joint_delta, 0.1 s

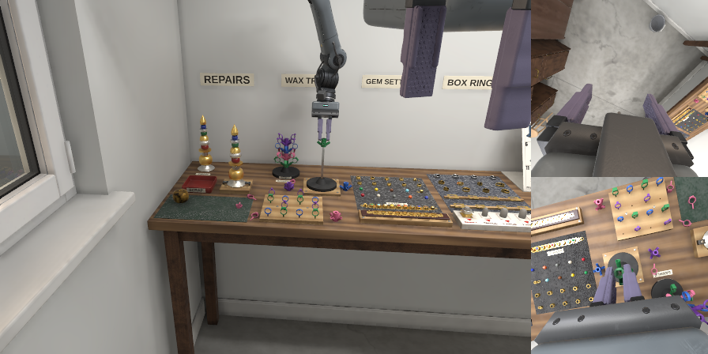R joints -5 89 -108 82 36 28 -151, -35 -579 185, 16 38 -91, 93 -38 0, 17. L joints 16 123 -14 133 -70 25 129, 292 448 562, 0 0 -100, 0 -100 0, 94. Torso joints 758. Base. Camera 514 715 628, -23 -89 -39, -97 25 -1

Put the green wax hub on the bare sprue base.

R498484501482503500506499 B500500500
